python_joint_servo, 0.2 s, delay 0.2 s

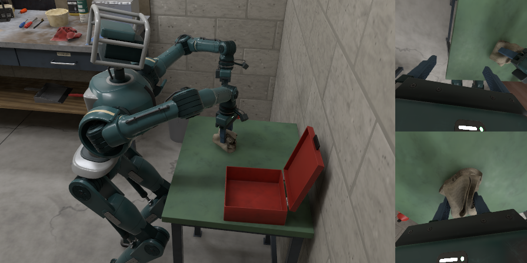R joints 116 -7 -116 79 -57 69 -87, 428 93 864, 1 0 -100, -34 -94 0, 49. L joints 112 72 -93 113 111 -94 47, 390 292 951, 2 -22 -98, 7 -97 22, 110. Torso joints 264. Base. Camera 545 -1124 1743, -16 80 -57, 98 20 0
right.servo_j([2.032, -0.117, -2.030, 1.380, -0.993, 1.210, -1.513])
right.gripper.move(0.049)
left.servo_j([1.946, 1.259, -1.624, 1.971, 1.946, -1.640, 0.829])
left.gripper.move(0.110)
torso.move(0.264)
base.move(0.000, 0.000, 0.000)

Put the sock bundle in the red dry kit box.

right.servo_j([2.056, -0.111, -2.005, 1.367, -0.977, 1.251, -1.523])
right.gripper.move(0.031)
